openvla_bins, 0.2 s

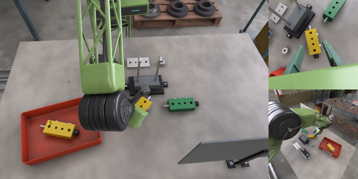R 9 67 645, 30 8 95, 80 52 -30, 59. Base. Camera 638, 3 -53 -85

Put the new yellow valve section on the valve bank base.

128 133 136 128 128 128 143 128 128 128
